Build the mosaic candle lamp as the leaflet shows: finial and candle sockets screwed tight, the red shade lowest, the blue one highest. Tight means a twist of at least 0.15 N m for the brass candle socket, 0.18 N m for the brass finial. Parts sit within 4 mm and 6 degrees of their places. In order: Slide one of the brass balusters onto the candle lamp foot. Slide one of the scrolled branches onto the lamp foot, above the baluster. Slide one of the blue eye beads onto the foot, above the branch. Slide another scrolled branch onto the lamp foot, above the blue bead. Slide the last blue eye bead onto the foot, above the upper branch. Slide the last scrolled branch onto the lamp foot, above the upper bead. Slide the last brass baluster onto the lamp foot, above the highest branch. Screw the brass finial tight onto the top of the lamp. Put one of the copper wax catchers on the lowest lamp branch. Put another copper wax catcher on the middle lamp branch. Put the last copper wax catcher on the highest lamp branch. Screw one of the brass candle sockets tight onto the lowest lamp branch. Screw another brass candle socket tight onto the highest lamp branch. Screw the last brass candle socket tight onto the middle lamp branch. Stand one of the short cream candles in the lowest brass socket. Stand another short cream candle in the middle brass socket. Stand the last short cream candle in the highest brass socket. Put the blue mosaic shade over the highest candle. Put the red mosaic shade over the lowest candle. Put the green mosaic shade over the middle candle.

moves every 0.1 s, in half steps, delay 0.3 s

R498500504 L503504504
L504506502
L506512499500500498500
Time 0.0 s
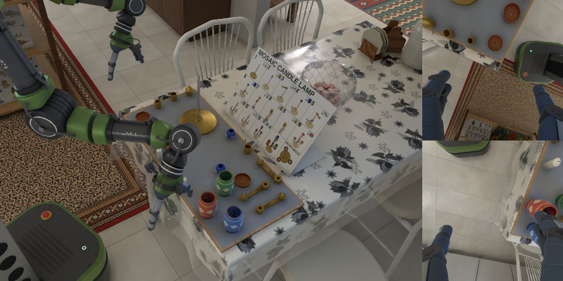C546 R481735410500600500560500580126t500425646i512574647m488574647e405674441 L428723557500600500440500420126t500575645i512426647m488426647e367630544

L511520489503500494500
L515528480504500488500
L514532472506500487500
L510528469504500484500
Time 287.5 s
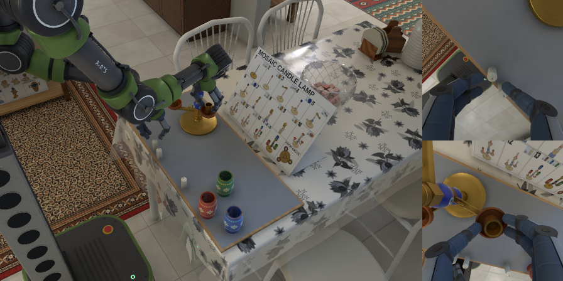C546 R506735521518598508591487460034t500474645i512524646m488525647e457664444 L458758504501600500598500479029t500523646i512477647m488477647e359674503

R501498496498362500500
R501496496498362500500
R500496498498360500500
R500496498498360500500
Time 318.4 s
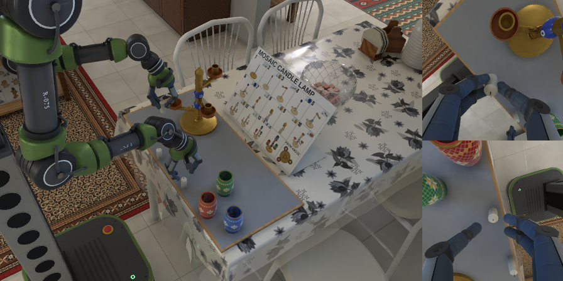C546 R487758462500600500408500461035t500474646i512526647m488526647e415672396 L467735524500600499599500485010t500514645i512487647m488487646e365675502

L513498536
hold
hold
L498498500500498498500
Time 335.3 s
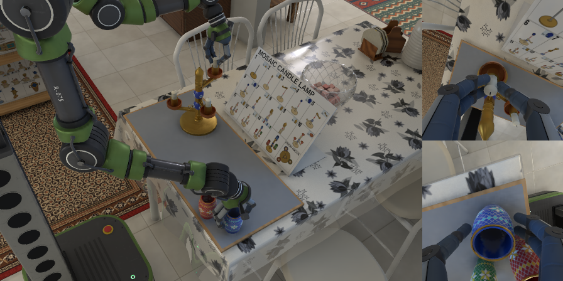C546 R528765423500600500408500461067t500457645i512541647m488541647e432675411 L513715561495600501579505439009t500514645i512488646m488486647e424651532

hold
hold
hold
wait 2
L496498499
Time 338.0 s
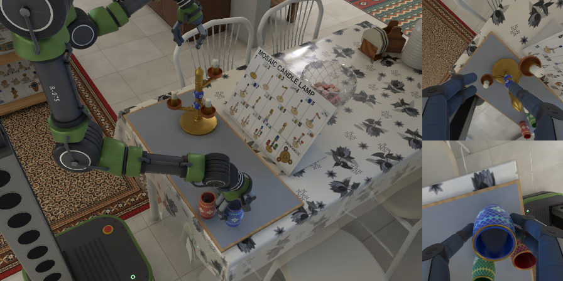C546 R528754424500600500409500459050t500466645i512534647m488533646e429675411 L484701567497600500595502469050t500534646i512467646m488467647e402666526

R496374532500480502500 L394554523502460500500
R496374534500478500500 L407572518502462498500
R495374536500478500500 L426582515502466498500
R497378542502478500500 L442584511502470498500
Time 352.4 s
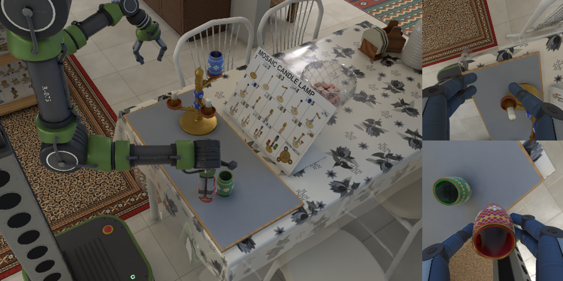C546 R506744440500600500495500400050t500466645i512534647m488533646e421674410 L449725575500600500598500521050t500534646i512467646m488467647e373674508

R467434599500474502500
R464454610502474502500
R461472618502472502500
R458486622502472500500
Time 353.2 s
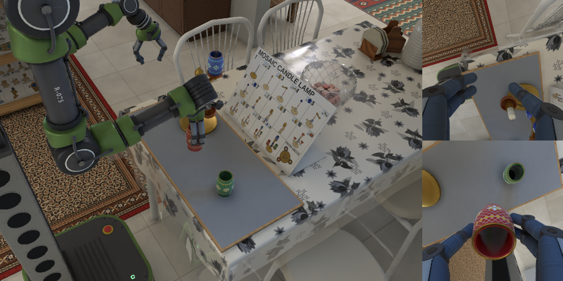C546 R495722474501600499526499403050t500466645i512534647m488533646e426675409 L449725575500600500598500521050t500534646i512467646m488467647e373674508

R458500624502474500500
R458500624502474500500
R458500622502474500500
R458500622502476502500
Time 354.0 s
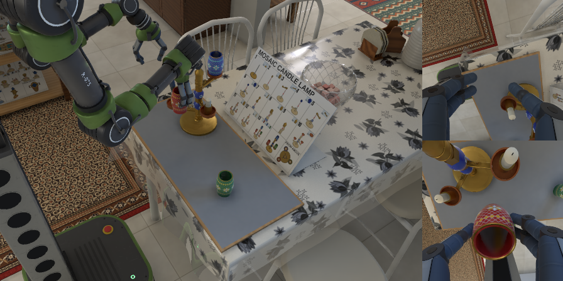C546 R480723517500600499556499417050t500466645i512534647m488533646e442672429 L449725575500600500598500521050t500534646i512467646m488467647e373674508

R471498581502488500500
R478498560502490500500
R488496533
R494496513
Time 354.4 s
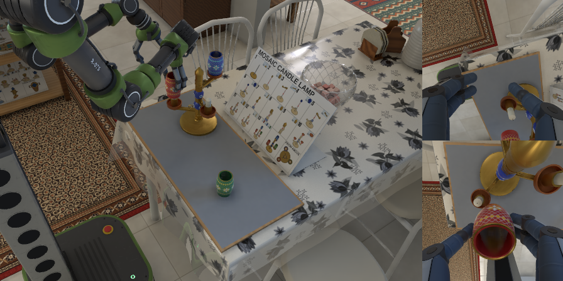C546 R473723537500600499565499424050t500466645i512534647m488533646e446667445 L449725575500600500598500521050t500534646i512467646m488467647e373674508

hold
hold
hold
hold
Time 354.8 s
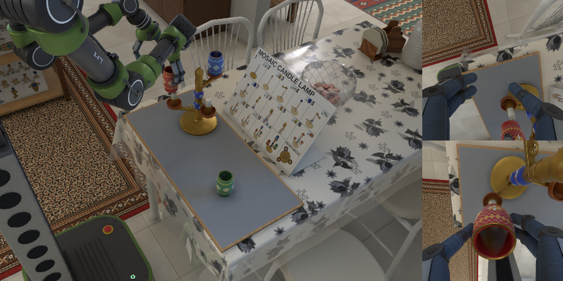C546 R471723544500600499568499426050t500466645i512534647m488533646e447663452 L449725575500600500598500521050t500534646i512467646m488467647e373674508

R501498496
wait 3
R508502503
R513506510502500498500
R513510510
R505512505
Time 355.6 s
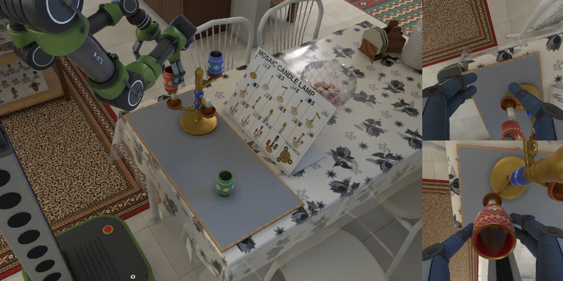C546 R471723544500600499568500426050t500466645i512534647m488533646e447663452 L449725575500600500598500521050t500534646i512467646m488467647e373674508

R500514498
R498516498
R499526496
R498534498
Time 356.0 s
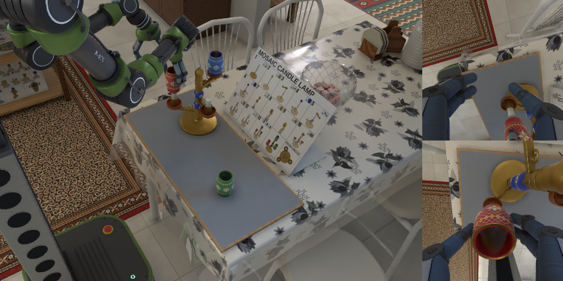C546 R473725545501600500568500426050t500466645i512534647m488533646e449662454 L449725575500600500598500521050t500534646i512467646m488467647e373674508

R500542498
R500546498
R500546498
R499542496
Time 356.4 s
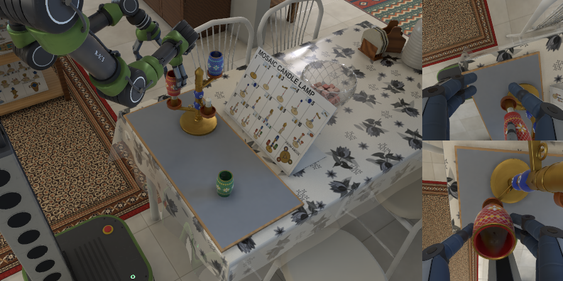C546 R473730545501600500568500426050t500466645i512534647m488533646e449662454 L449725575500600500598500521050t500534646i512467646m488467647e373674508

R499532496
R499522496
R500514498
R498512498
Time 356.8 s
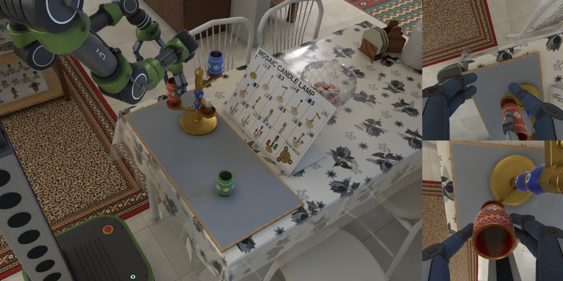C546 R473738545500600500568500426050t500466645i512534647m488533646e450661456 L449725575500600500598500521050t500534646i512467646m488467647e373674508

R500512498
R498512498
hold
hold
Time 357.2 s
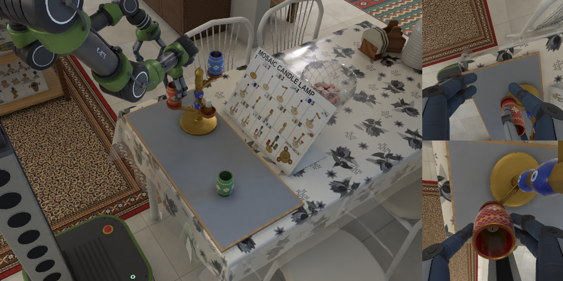C546 R473741545501600500568500426050t500466645i512534647m488533646e450660457 L449725575500600500598500521050t500534646i512467646m488467647e373674508

hold
R500500498t500509499i500492499m500493499
Rt500503500i500497500m500498500
Rt500499500i500501500m500501500
R499494496t500498500i500502500m500502500
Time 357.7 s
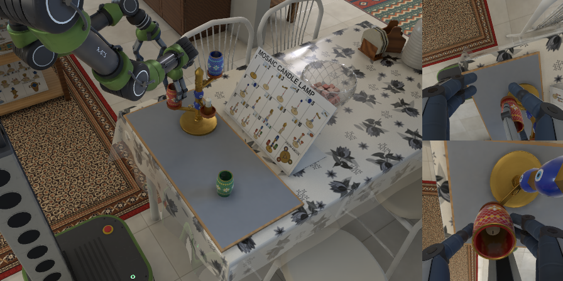C546 R473744545501600500568500426050t500466645i512534647m488533646e450660457 L449725575500600500598500521050t500534646i512467646m488467647e373674508

R499478496t500497500i500503500m500503500
R499460496t500496500i500504500m500504500
R498442498t500493500i500506500m500507500
R501434496t500495500
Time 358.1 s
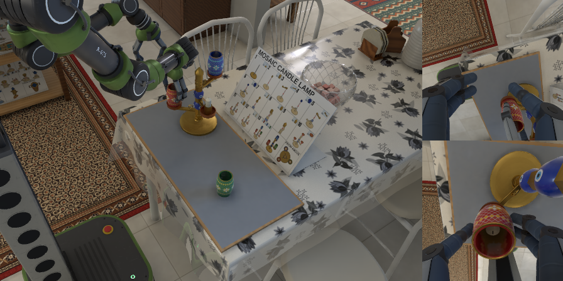C546 R473743545501600500568500426054t500464645i512536647m488534647e450660458 L449725575500600500598500521050t500534646i512467646m488467647e373674508

R506434483498504500500
R517438466498510500500
R532450438500516500500
R548466409500520500500
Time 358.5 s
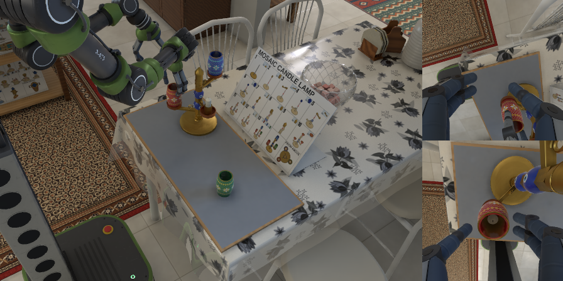C546 R473735545501600501568500426064t500459645i512540647m488540647e449662455 L449725575500600500598500521050t500534646i512467646m488467647e373674508

R558480391500524500500
R562488383500526502500
R562494381500528502500
R562498383498530500500
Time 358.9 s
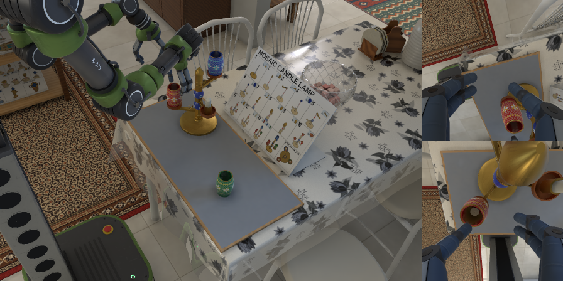C546 R479725534501600500560500420067t500458645i512542647m488541647e448666446 L449725575500600500598500521050t500534646i512467646m488467647e373674508

R562500383498532500500
R562500383498534500500
R562500383500534500500
R562500383500534500500
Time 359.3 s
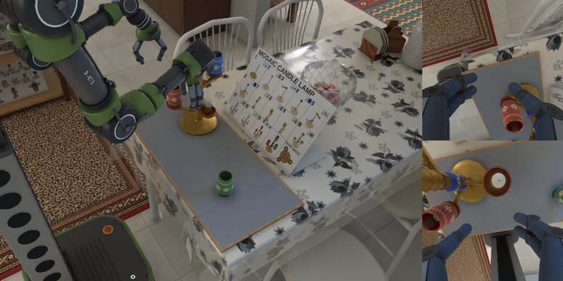C546 R491724513500600500545500411067t500458645i512542647m488541647e445671431 L449725575500600500598500521050t500534646i512467646m488467647e373674508

R562502383498532498500
R562508383498532498500
R561522387498532500500
R558538391498532500500
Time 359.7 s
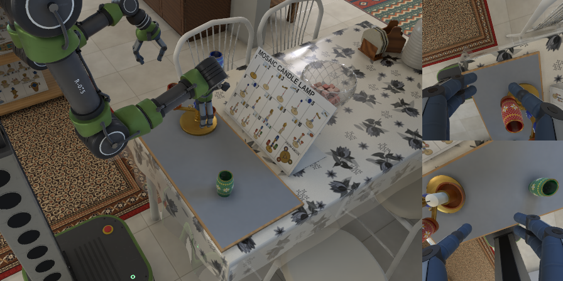C546 R501724495500600501528501404067t500458645i512542647m488541647e441673421 L449725575500600500598500521050t500534646i512467646m488467647e373674508

R553558400498530500500
R548576409498528498500
R538588426498524498500
R530590441500520498500
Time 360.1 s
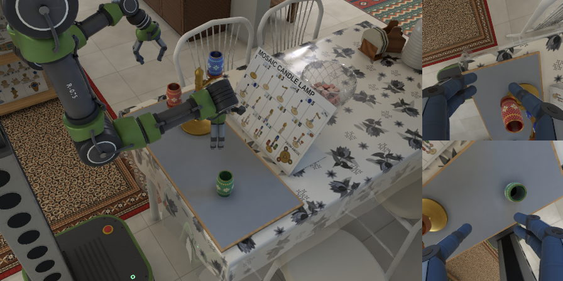C546 R513729473500600501506501400067t500458645i512542647m488541647e438674416 L449725575500600500598500521050t500534646i512467646m488467647e373674508

R522576458500516498500
R514558472500512500500
R506534485
hold
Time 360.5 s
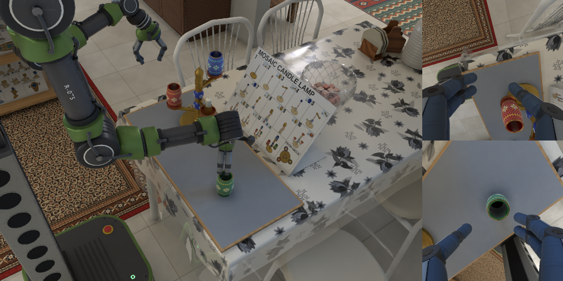C546 R520744461500600501492501400067t500458645i512542647m488541647e438674414 L449725575500600500598500521050t500534646i512467646m488467647e373674508

hold
hold
hold
hold
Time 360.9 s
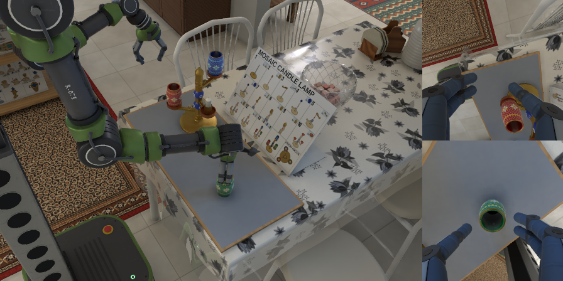C546 R522750458499600501488500401067t500458645i512542647m488541647e440674414 L449725575500600500598500521050t500534646i512467646m488467647e373674508

hold
R498498502
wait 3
R498518500498500498500
R496538499
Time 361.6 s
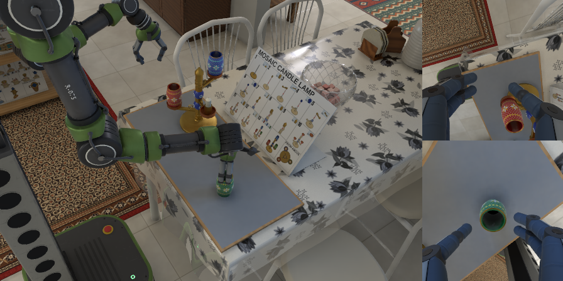C546 R522750458500600500488500401067t500458645i512542647m488541647e440674415 L449725575500600500598500521050t500534646i512467646m488467647e373674508

R496554499
R498560500
R498558500
R498550498
R498530498
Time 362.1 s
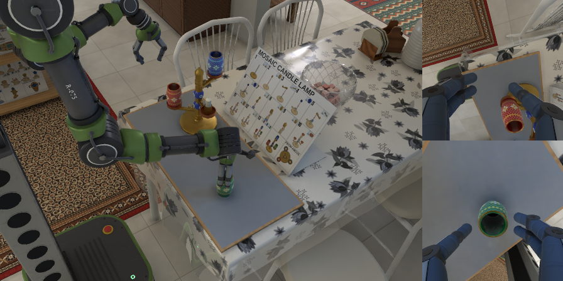C546 R522756458500600500488500401067t500458645i512542647m488541647e441674415 L449725575500600500598500521050t500534646i512467646m488467647e373674508

hold
R498502500
hold
hold
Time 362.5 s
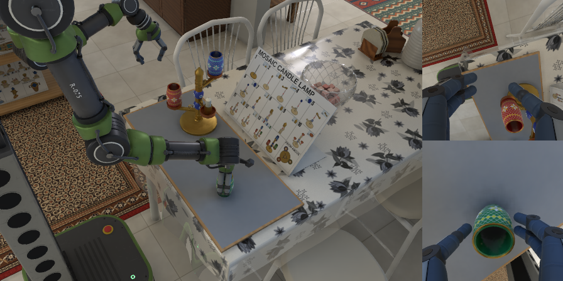C546 R522765458500600500488500401067t500458645i512542647m488541647e444673416 L449725575500600500598500521050t500534646i512467646m488467647e373674508

Rt500505500i500495499m500495500
hold
Rt500505500i500495500m500495500
Rt500505500i500495500m500495500
Rt500505500i500495500m500495500
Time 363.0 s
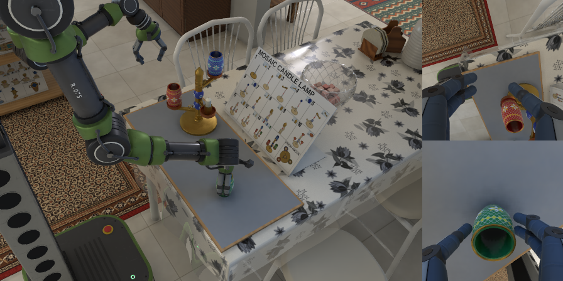C546 R522765458501600500488500401063t500460645i512540647m488540647e444673416 L449725575500600500598500521050t500534646i512467646m488467647e373674508

Rt500505500i500495500m500495500
Rt500499500i500500501m500495500
Rt500503500i500498500m500498500
Rt500507499i500494499m500495499
R498496500t500513497i500491498m500492498
R498480500t500513497i500491498m500491498
R498460500t500513497i500490498m500490498
R498438502500496500500t500512498
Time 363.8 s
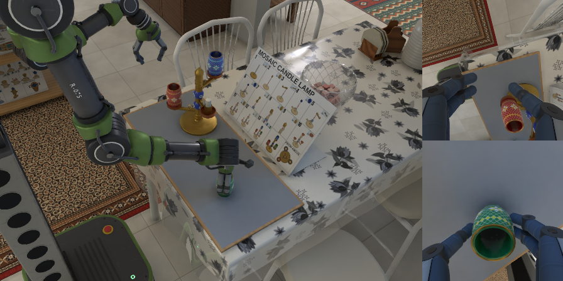C546 R522765458501600500488500401052t500465645i512534647m488533647e444673416 L449725575500600500598500521050t500534646i512467646m488467647e373674508

R498424504500490500500
R497406508500482500500
R494390513500478500500
R494378517500472500500
